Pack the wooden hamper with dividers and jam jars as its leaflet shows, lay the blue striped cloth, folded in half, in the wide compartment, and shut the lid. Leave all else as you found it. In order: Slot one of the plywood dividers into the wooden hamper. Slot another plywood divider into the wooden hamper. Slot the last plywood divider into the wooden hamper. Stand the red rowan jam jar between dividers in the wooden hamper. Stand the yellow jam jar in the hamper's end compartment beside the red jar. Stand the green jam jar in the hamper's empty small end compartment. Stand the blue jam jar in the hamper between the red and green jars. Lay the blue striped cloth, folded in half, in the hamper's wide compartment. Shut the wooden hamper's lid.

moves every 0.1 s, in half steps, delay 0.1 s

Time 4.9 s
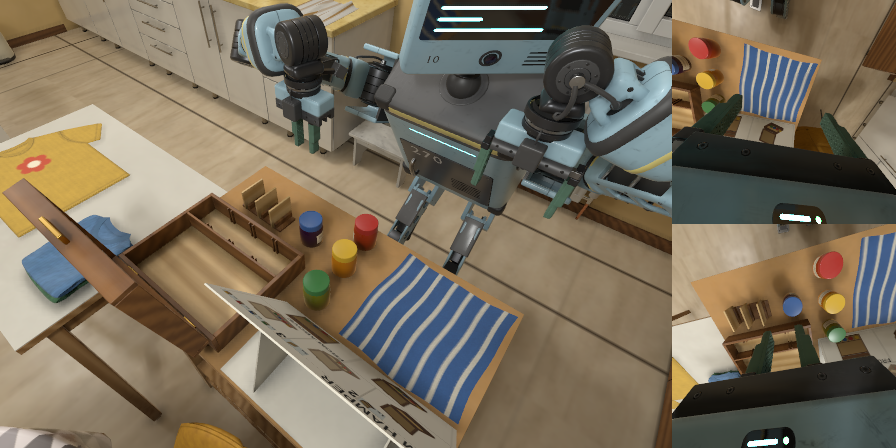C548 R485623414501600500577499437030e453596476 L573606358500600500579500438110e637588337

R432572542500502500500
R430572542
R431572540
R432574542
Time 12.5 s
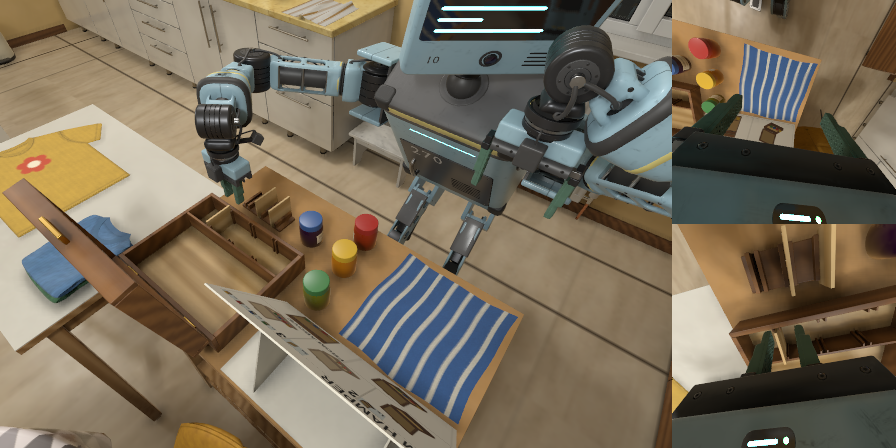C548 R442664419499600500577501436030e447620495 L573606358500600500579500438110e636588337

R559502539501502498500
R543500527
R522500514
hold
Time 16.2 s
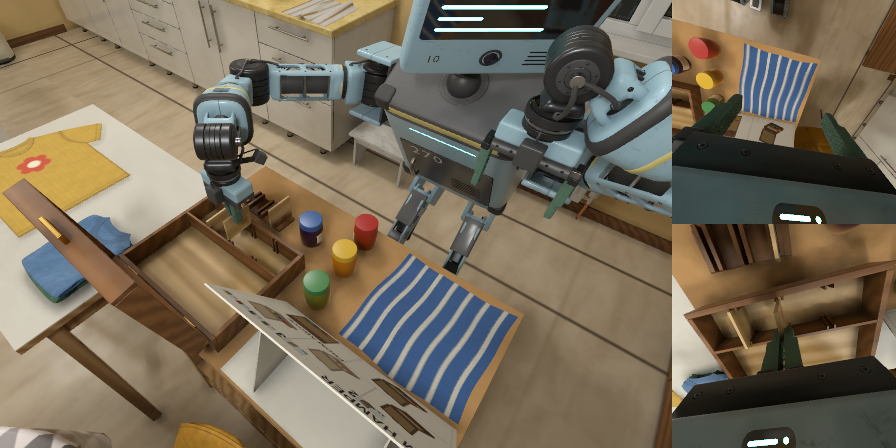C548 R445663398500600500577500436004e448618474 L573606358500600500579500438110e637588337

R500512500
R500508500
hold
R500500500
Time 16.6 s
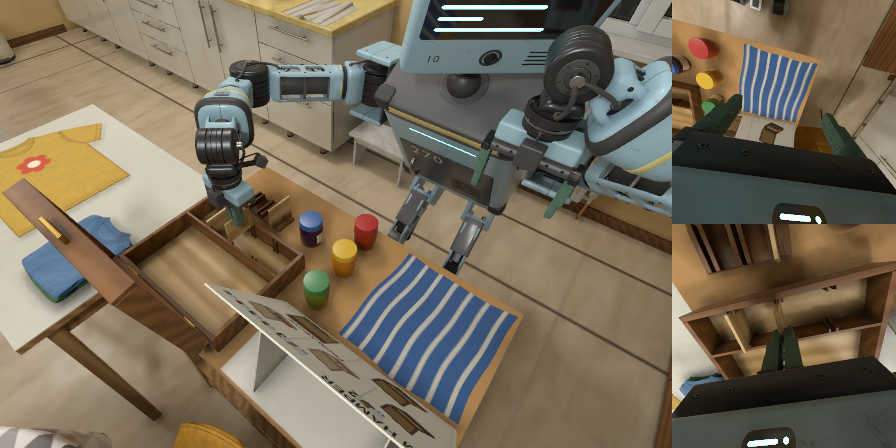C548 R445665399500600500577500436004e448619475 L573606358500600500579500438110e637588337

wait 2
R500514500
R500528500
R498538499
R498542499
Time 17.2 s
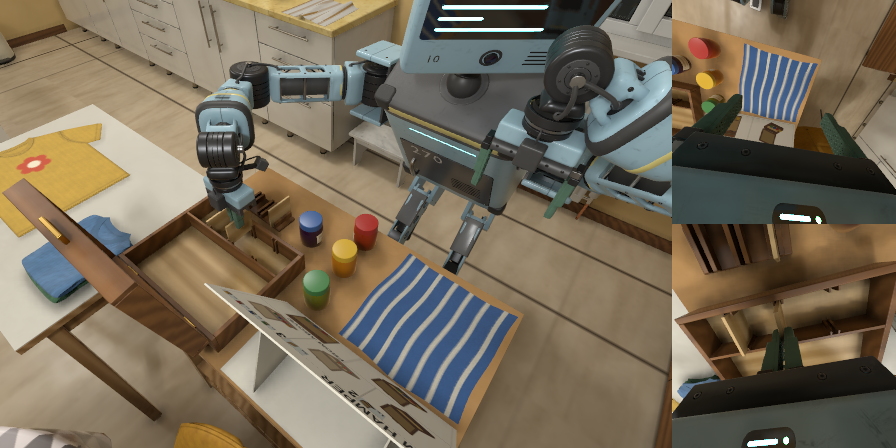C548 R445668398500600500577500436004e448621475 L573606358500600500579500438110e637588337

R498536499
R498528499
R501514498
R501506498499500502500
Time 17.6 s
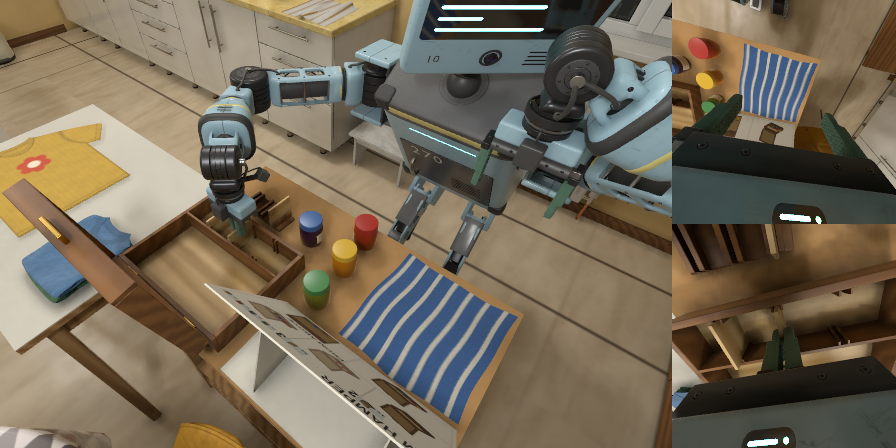C548 R445675398500600500577500436004e448624475 L573606358500600500579500438110e637588337

hold
R498502499
R498502499498500499526
R500500500
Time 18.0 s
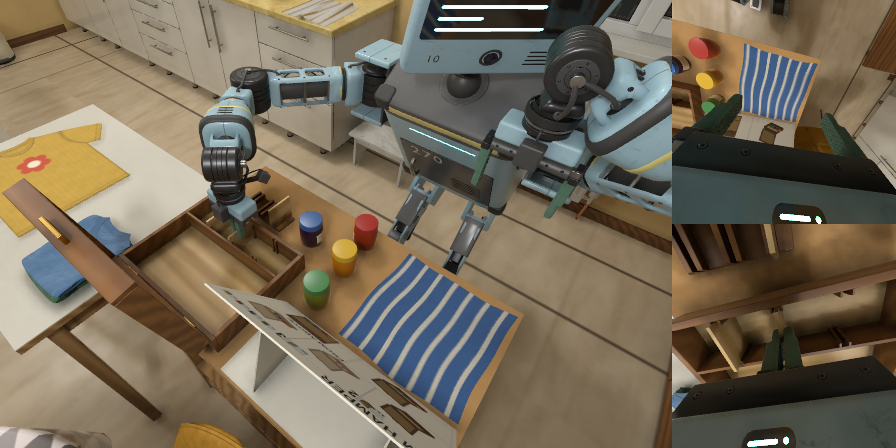C548 R445676398500600500577500436004e448624475 L573606358500600500579500438110e637588337

hold
hold
hold
hold
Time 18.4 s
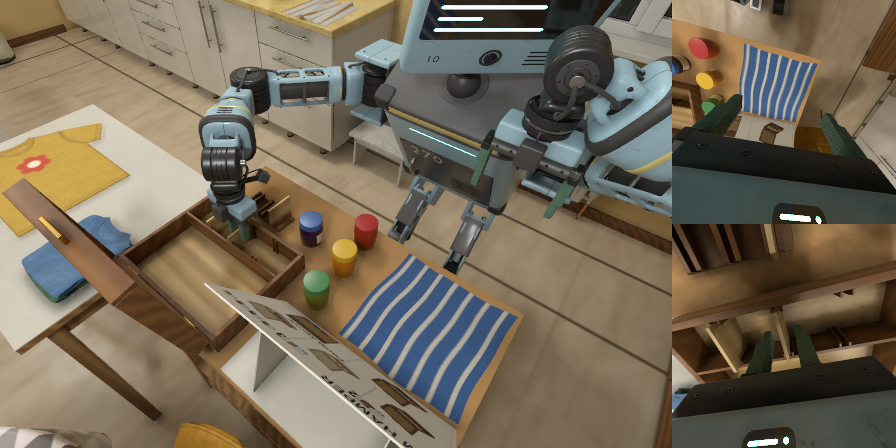C548 R445676398500600499577500436030e448624475 L573606358500600500579500438110e637588337

R500478500
R503456503e501474498
R517442516
R535446535
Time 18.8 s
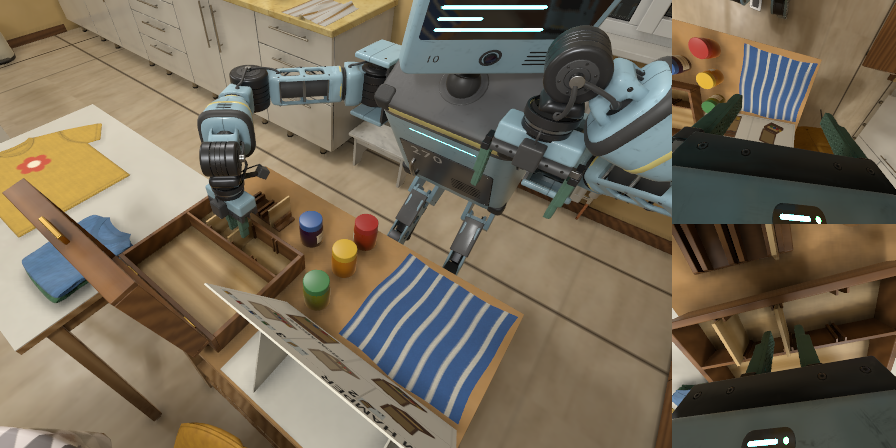C548 R445671399500600499577500436030e448622475 L573606358500600500579500438110e637588337

R553466553500502500500
R564486565
R565498567
R563500562501502498500
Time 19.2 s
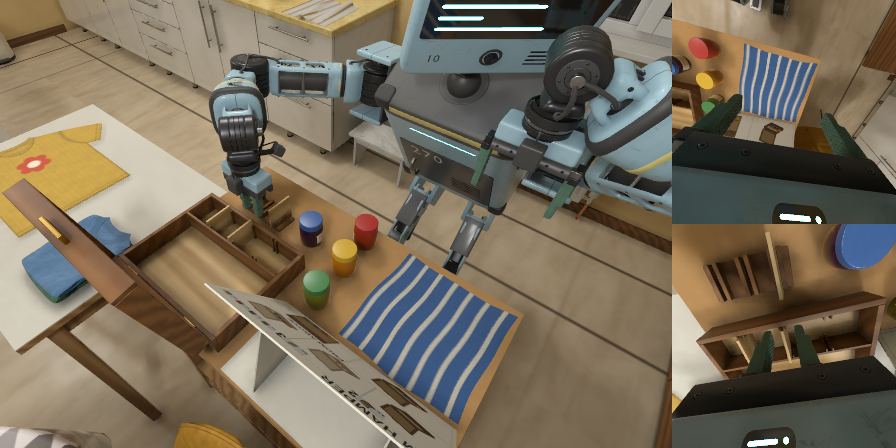C548 R455664409499600499577500436030e447619485 L573606358500600500579500438110e637588337

R549502547
R533502534e500496524
R517502516
hold
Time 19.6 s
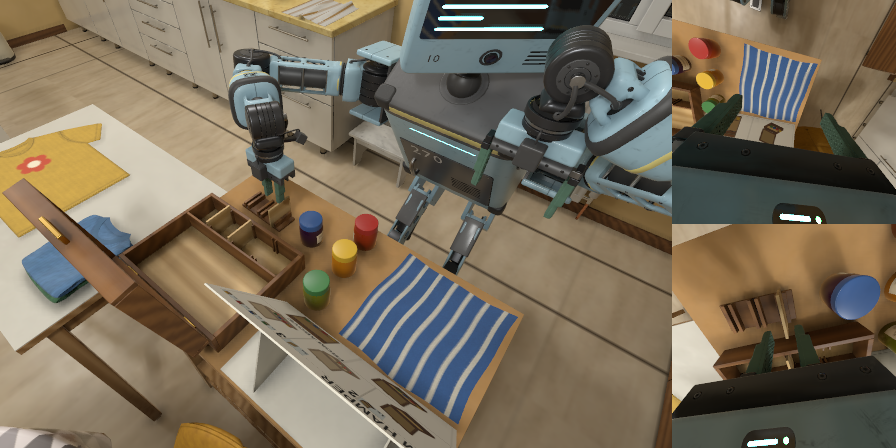C548 R465664419499600499576500435030e447619493 L573606358500600500579500438110e637588337

hold
R500500500
R500502500
R499514502500502500500
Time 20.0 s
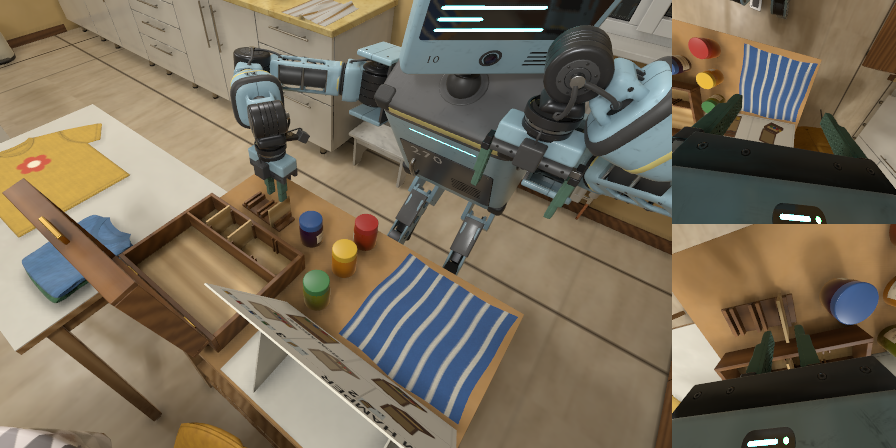C548 R466664420500600500576500435030e447619494 L573606358500600500579500438110e637588337

R497530501500504500500
R497544501
R497550501
R499540502
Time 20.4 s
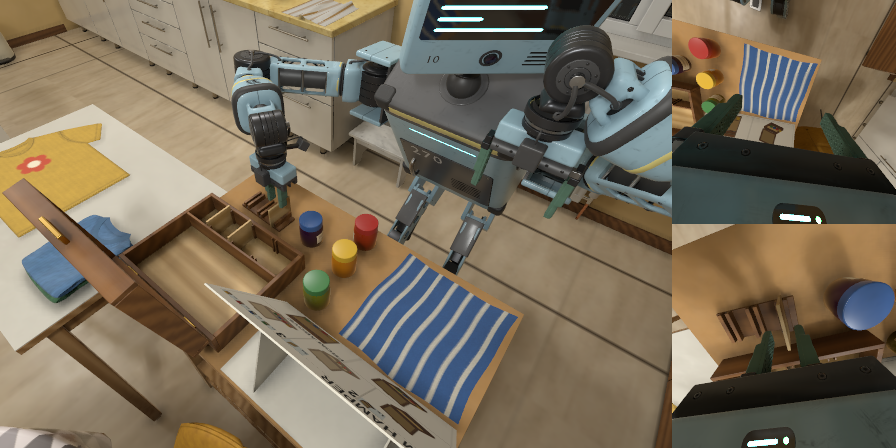C548 R466671420500600500575500434030e447621494 L573606358500600500579500438110e637588337

R499526502500500500470
R500514500
R500508500
R500504500
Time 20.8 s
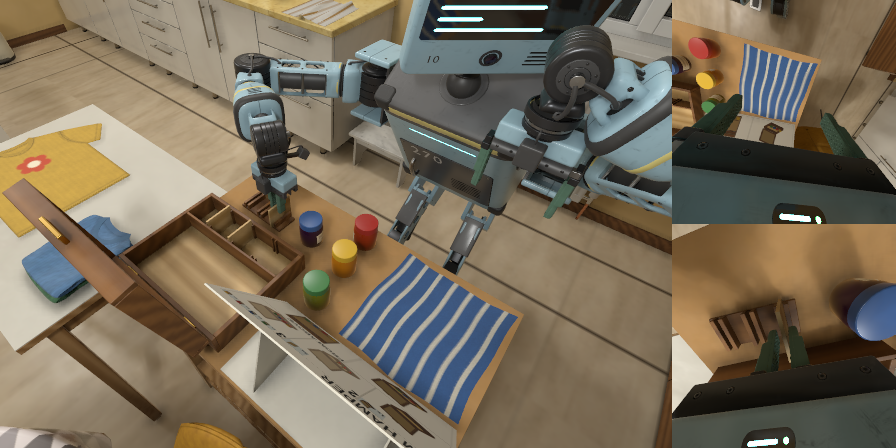C548 R466676420500600500575500433007e447624495 L573606358500600500579500438110e637588337

hold
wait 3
R500482500
R501460498
R498438488e502470486 Le500500500
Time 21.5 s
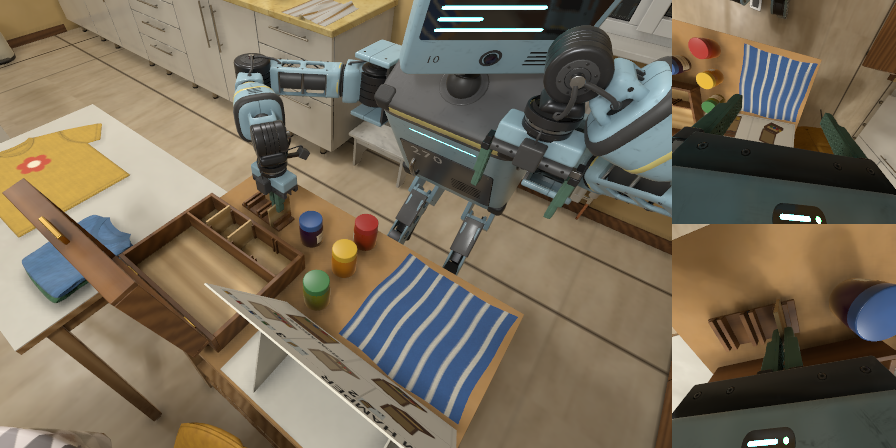C548 R466675420500600500575500434004e447624495 L573606358500600500579500438110e637588337

R495430476
R492446449
R487470425502498501500
R484490410502496501500
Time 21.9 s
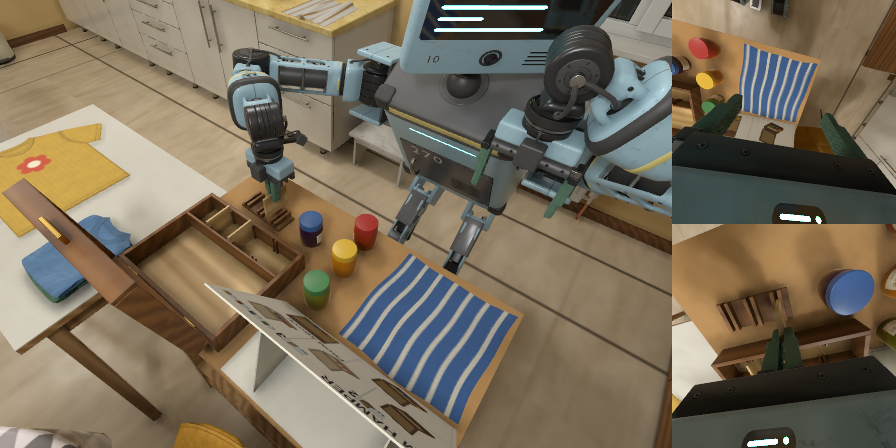C548 R465662415500600500575500434004e447618489 L573606359500600500579500438110e637588337

R483500408
R483506412497498501500e514494421
R487506420497496501500
R489502439
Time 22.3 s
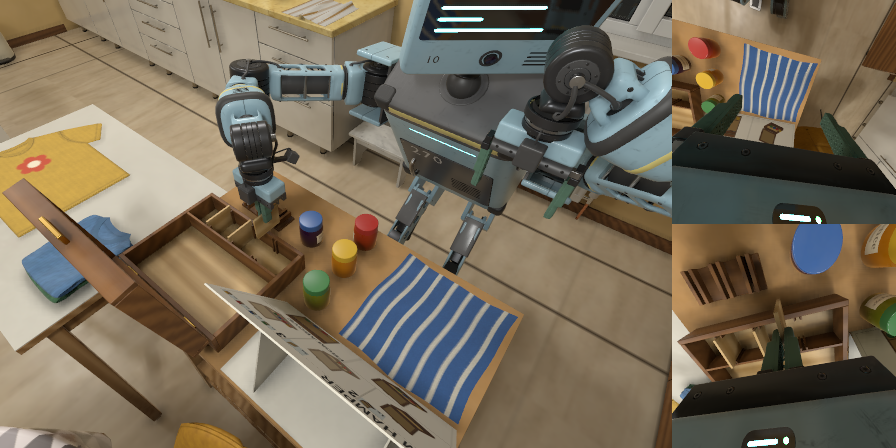C548 R461661396500600501576500435004e449617470 L573606358500600500579500438110e637588337

R491504459
R495502481
hold
R500500500
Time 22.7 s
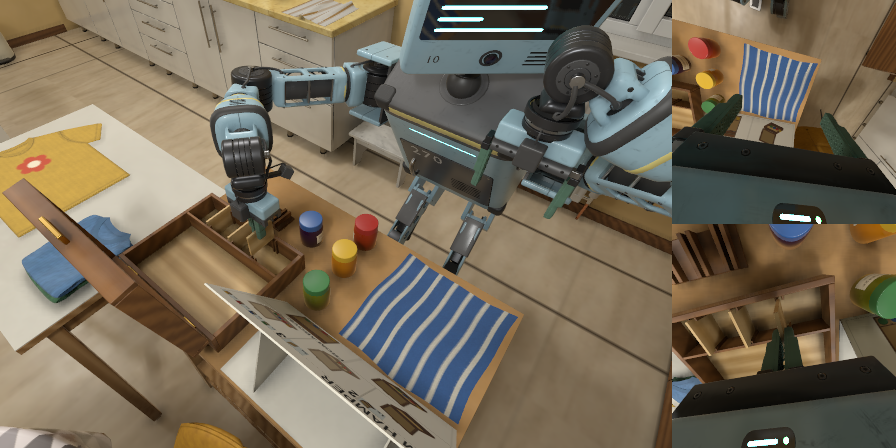C548 R460662386500600500577500436004e452617462 L573606358500600500579500438110e637588337

hold
hold
R502504501
R502506501
R502510501
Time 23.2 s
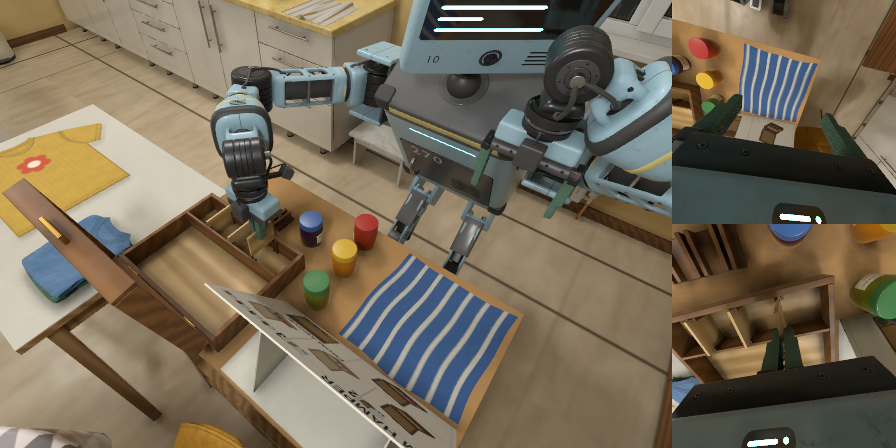C548 R460662386500600500577500436004e451617462 L573606358500600500579500438110e637588337

R500510500
R500512500
R500510500
R499506502
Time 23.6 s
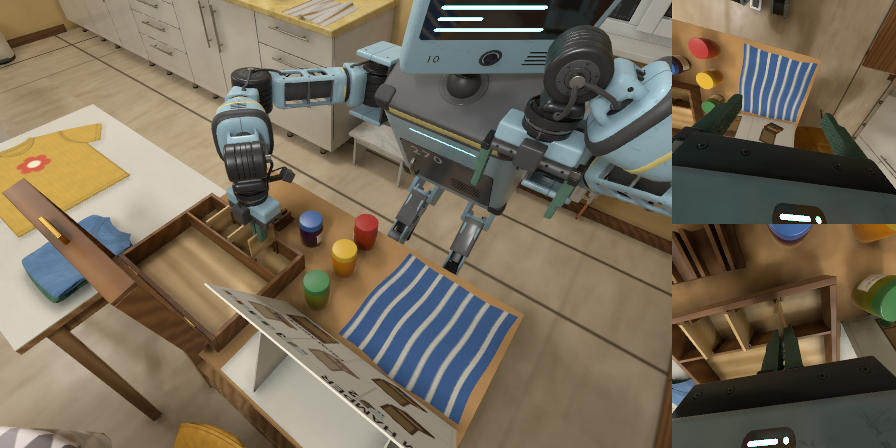C548 R460664386500600500577500436004e451618462 L573606358500600500579500438110e637588337

hold
R500500500
hold
hold
R500514500
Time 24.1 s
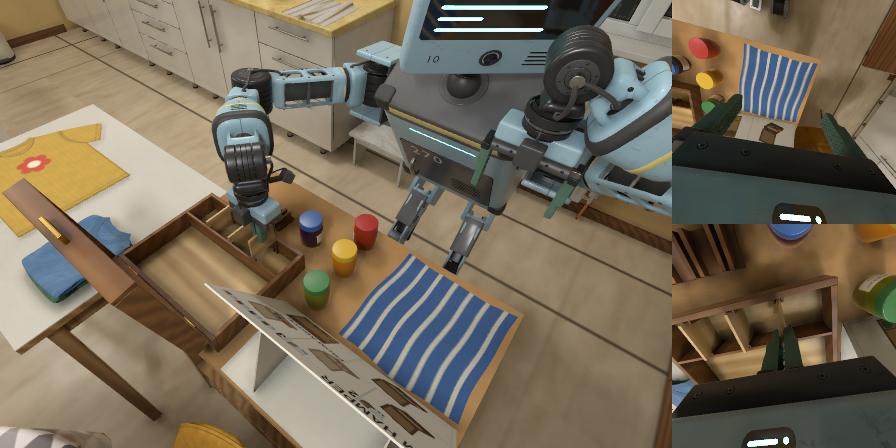C548 R460665386500600500577500436004e451618462 L573606358500600500579500438110e637588337

R500528500500498500500
R498540499
R499540497
R501536498
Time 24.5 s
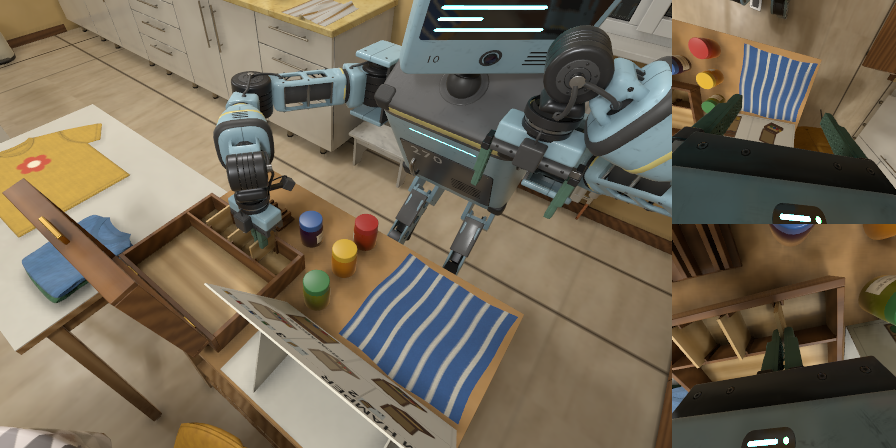C548 R460671386500600500577500437004e451621462 L573606358500600500579500438110e637588337

R498526499499500502500
R498516499
hold
hold
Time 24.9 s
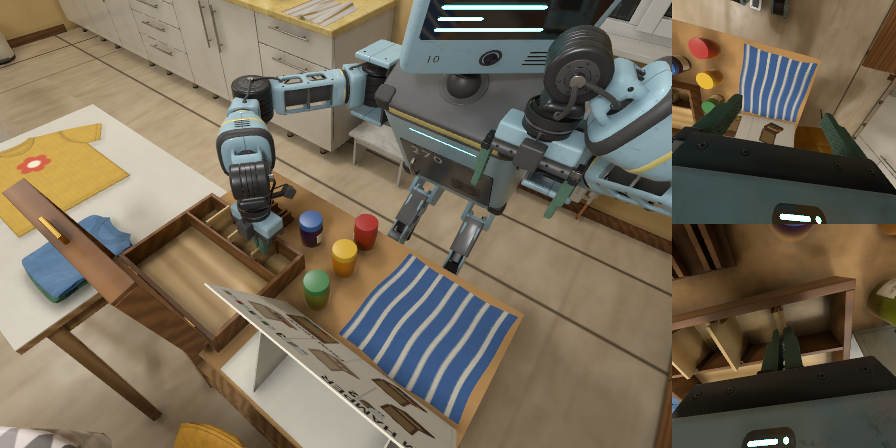C548 R460676386500600500577500437004e451623462 L573606358500600500579500438110e637588337

hold
R500500500500500500526
hold
hold
hold
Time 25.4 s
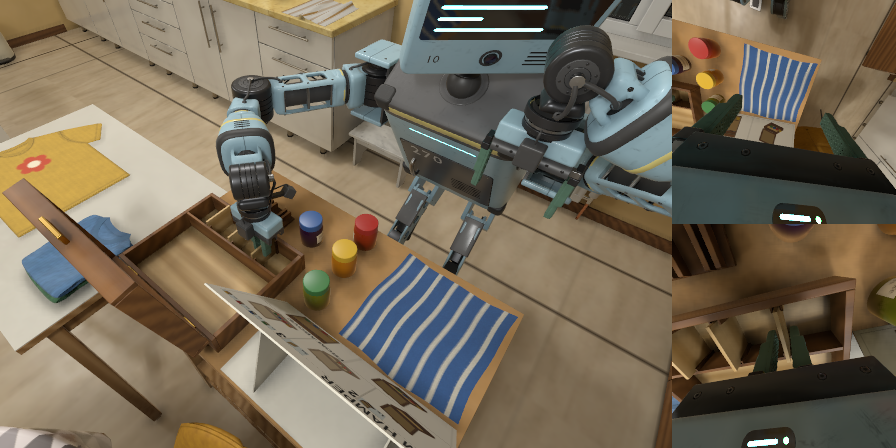C548 R460676386500600500577500437025e451624462 L573606358500600500579500438110e637588337

hold
hold
hold
R500474500
R504450502500504500500
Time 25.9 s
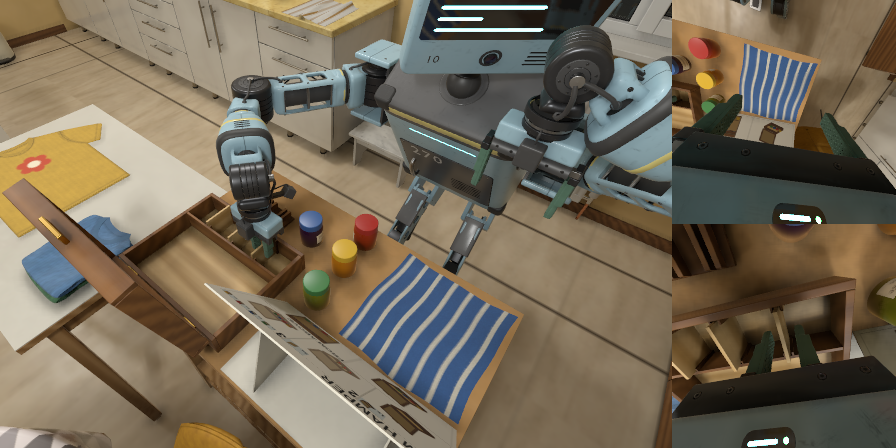C548 R460676386500600500577500437030e451624462 L573606358500600500579500438110e637588337

R528440506498524499500
R554448512500548500540e501468503 Le500500500
R571458518500562500540e502466501
R581470520500566500540
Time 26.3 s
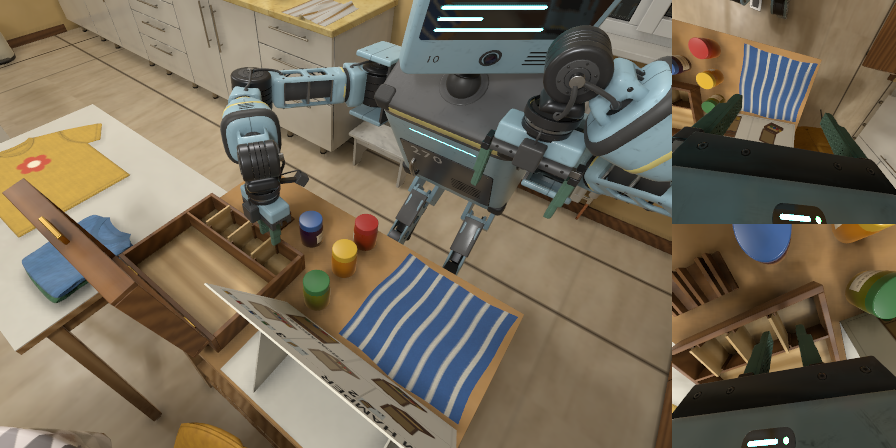C548 R467664388499600500560500420041e451618463 L573606358500600500579500438110e637588337

R590484524498566499536
R596494524499568497500
R598500525499568497500
R600502526501568498500
